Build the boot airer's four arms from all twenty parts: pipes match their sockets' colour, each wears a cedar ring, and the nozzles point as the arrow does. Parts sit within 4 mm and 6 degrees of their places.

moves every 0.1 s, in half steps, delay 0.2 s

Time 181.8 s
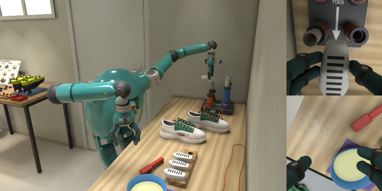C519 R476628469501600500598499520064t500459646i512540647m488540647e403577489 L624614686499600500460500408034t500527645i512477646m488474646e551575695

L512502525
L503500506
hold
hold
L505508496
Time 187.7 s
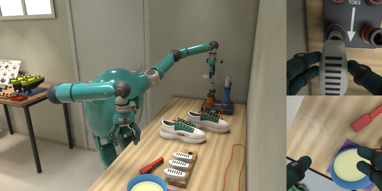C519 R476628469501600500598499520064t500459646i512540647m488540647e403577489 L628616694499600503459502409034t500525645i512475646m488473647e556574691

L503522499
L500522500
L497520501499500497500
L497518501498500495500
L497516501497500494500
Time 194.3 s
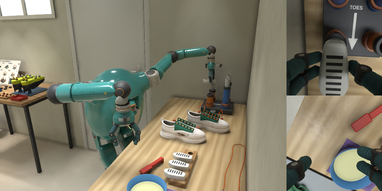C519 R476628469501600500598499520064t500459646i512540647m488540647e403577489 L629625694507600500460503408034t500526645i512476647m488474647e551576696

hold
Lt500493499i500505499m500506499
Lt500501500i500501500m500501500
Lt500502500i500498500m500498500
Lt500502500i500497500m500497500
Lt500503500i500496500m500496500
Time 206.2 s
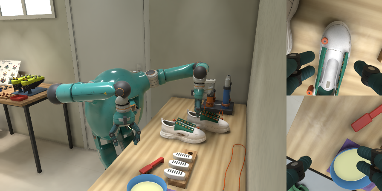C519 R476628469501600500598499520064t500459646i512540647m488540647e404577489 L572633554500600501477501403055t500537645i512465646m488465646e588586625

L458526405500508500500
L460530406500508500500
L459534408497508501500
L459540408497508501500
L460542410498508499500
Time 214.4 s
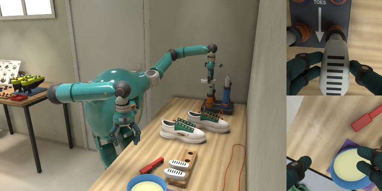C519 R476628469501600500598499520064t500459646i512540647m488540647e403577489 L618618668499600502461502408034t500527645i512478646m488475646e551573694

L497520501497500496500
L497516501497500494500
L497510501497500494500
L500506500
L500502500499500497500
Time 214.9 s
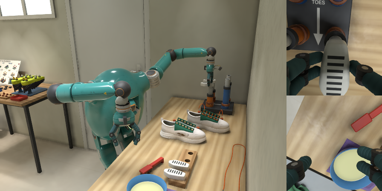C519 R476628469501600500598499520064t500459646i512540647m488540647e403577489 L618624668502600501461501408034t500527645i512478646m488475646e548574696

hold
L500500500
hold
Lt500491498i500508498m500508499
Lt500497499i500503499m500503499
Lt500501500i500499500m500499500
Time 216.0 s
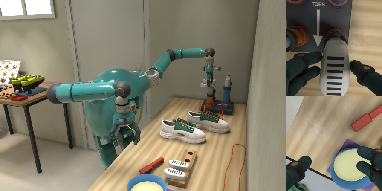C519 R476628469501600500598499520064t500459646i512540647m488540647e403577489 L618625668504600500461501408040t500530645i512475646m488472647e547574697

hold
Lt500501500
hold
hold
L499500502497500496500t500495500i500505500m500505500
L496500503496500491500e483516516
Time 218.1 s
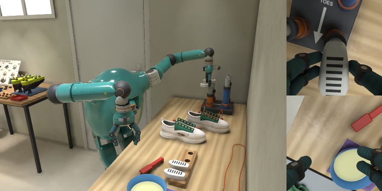C519 R476628469501600500598499520064t500459646i512540647m488540647e403577489 L618625667505600500484500401034t500526645i512477647m488474647e549583699

L501484498e505484491
L500478500502504501500
L499476502502508501500
L501476503500512500500
L499480502500516500500e499488497
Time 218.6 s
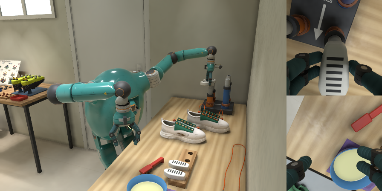C519 R476628469501600500598499520064t500459646i512540647m488540647e404578488 L618621667500600500483500401034t500526645i512477647m488474647e552579696

L495482504500522500500e494482499
L490484506500524500500e490488502
L489490508500520500500
L488494509500514500500
L493496505500508500500
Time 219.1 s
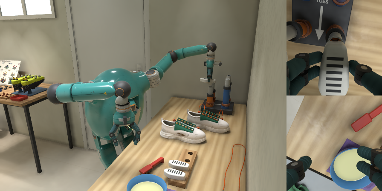C519 R476628469501600500598499520064t500459646i512540647m488540647e404577489 L617615668500600500467500406034t500526645i512477647m488474647e551576696

L497500501
hold
hold
L508506498
L515512492499500497500
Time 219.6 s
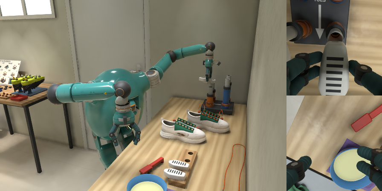C519 R476628469501600500598499520064t500459646i512540647m488540647e403578489 L616615669500600500460500408034t500526645i512477647m488474647e549576697

L515514492
L512514495499500497500
L506516497
L503520499
L500522500
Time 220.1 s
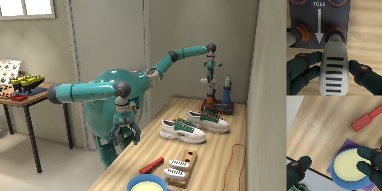C519 R476628469501600500598499520064t500459646i512540647m488540647e403578489 L618617668501600500460501408034t500526645i512477647m488474647e551576696

L498522499499500497500
L497520501498500495500
L497516501497500494500
L497512501497500494500
L500506500
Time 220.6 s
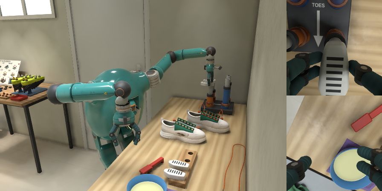C519 R476628469501600500598499520064t500459646i512540647m488540647e403578489 L619623668504600499460501408034t500526645i512477647m488474647e549577697

hold
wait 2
Lt500493498i500505498m500506498
Lt500499500i500501500m500501500
Lt500502500i500498500m500498500
Lt500503500i500497500m500497500
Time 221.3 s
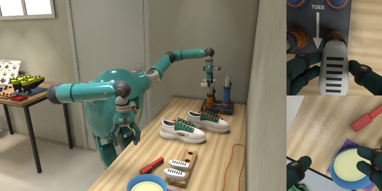C519 R476628469501600500598499520064t500459646i512540647m488540647e403578489 L619625668507600498460501408034t500526645i512477647m488474647e547578699

Lt500504500i500496500m500496500
Lt500507500i500491500m500493500
Lt500507500i500490500m500493500
hold
Li500496500
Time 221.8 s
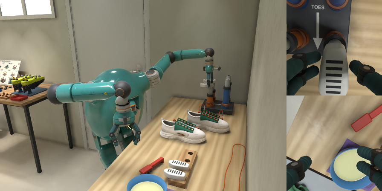C519 R476628469501600500598499520064t500459646i512540647m488540647e404578488 L619625668507600498460501408041t500530646i512473647m488471647e547578699

hold
hold
hold
L496500503499500497500t500495500i500505500m500505500
L494500506496500495500e489516512
L494498508t500495500i500505500m500505500e500552516
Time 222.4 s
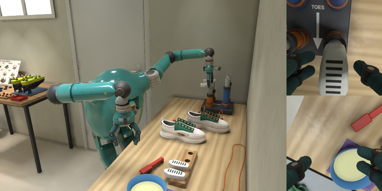C519 R476628469501600500598499520064t500459646i512540647m488540647e403578489 L619625668507600498460501408054t500536646i512465647m488465647e547578699

L497498505496498498500t500495500i500505500m500506500e517580511
Lt500495500i500505500m500506500e514558503
Lt500495500i500505500m500506500
L501500498504500505500t500495500i500505500m500506500
L504498497508500511500t500499500i500505500m500501500e519476485
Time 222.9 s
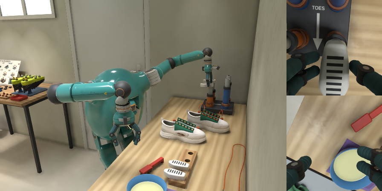C519 R476628469500600500598500520064t500459646i512540647m488540647e404577489 L618625669509599495461499408039t500529646i512472647m488473647e548590701

L505498496508500511500i500505500m500501499
L504494497504500509500t500496499i500501500m500504499e514474487
L503488499502500505500t500490498i500504499m500508498
L500484500501500503500t500485495i500507497m500511497e504480493
L500480500t500484495i500510497m500512497e501480494
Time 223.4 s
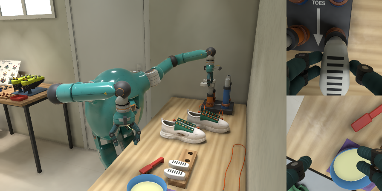C519 R476628469501600500598499520064t500459646i512540647m488540647e403577489 L619624669501600500461500408036t500528646i512476647m488474647e552586698

L500474500m500513497e501480494
L498472499t500486496e498478495
L495472502500502500500e493474496
L488480505e486478501
L482488508e481486506
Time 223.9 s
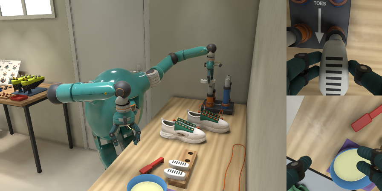C519 R476628469501600500598499520064t500459646i512540647m488540647e403577489 L618617669501600500461500408034t500526645i512476647m488474647e552580697

L487494507e488494505
hold
hold
hold
L507506495504502502500
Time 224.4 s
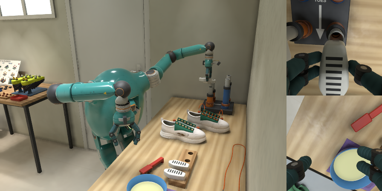C519 R476628469501600500598499520064t500459646i512540647m488540647e403577489 L616615670501600500460500408034t500526645i512476647m488474647e549577697

L515512490505504503500
L516514488505504503500
L512514491505502503500
L506516497
L503520499
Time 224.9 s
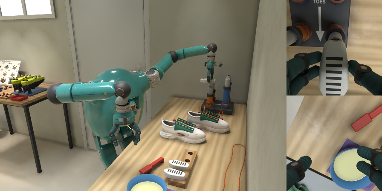C519 R476628469501600500598499520064t500459646i512540647m488540647e403577489 L618617668499600503458502409034t500526645i512476647m488474647e552576695

L499522502
L497522501499500497500
L497520501498500495500
L498516499497500494500
L500510500497500494500
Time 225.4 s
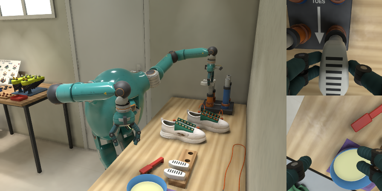C519 R476628469501600500598499520064t500459646i512540647m488540647e403577489 L618623668499600504458503409034t500526645i512476647m488474647e552577695

L499506502
hold
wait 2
Lt500493498i500505498m500507498
Lt500501500i500501500m500501500
Lt500502500i500498500m500498500
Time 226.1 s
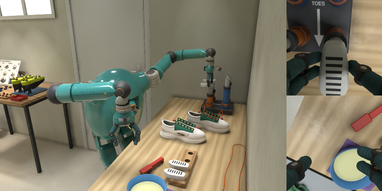C519 R476628469501600500598499520064t500459646i512540647m488540647e403577489 L618625668503600502458503409034t500526645i512476647m488474647e549577697

Lt500502500i500497500m500497500
Lt500503500i500496500m500496500
Lt500508500i500492500m500493500
Lt500508500i500491500m500493500
hold
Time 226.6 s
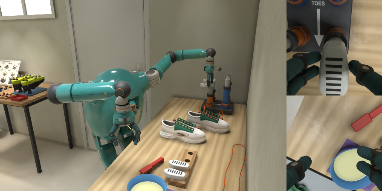C519 R476628469501600500598499520064t500459646i512540647m488540647e403577489 L618625668503600502458503409040t500529646i512473647m488471647e549577697

hold
hold
hold
hold
L499474497
L497450489
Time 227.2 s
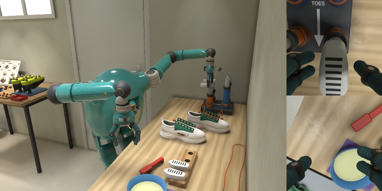C519 R476628469501600500598499520064t500459646i512540647m488540647e403577489 L618625668503600502458503409055t500536646i512465646m488465647e549577697

L484446462501500498500e508496493
L471454432499500497500e511498492
L463476412e514498491
L458500405498500499500e517498489
L458514400e519498485
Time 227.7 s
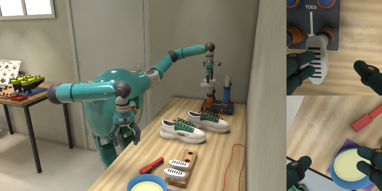C519 R476628469501600500598499520064t500459646i512540647m488540647e403577489 L614613657505600502458504409055t500536646i512465646m488464647e551576696

L457518402498500499500e525498479
L457520402e531500476
L459520403496500498500e537500470
L460520401
L460520401
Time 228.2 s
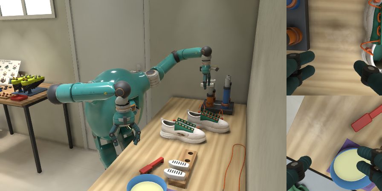C519 R476628469501600500598499520064t500459646i512540647m488540647e404578488 L602617630506600501458504409055t500537646i512465646m488464647e557575691

L459520403498498499500
L459520403496498498500
L459520403
L459520403
L457522402498500499500
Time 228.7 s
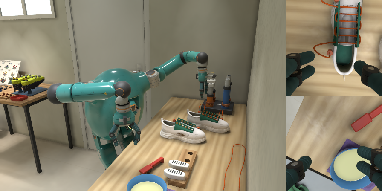C519 R476628469501600500598499520064t500459646i512540647m488540647e404578489 L591622603508600500459503409055t500537646i512465646m488464647e570575677

L457520402496500498500
L459520403496500498500e539512405
L462520402
L460520401496500498500
L457520402
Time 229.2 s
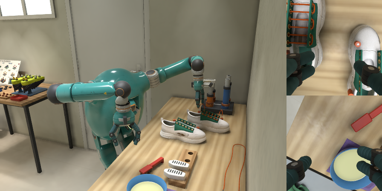C519 R476628469501600500598499520064t500459646i512540647m488540647e404577489 L579628575510600498459502409055t500537646i512465646m488464647e584579653

L457518402
L459520403498498499500
L459520403496498498500e491510395
L459522403496500498500
L459522403
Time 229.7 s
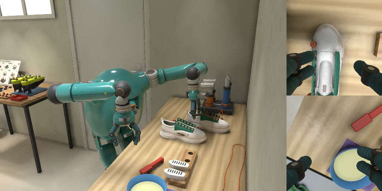C519 R476628469501600500598500520064t500459646i512540647m488540647e404577489 L567633548511599497460502408055t500537646i512465646m488464647e588584622

L460524401496500498500
L459528403
L458530405499500497500
L460532406497500496500
L461532404
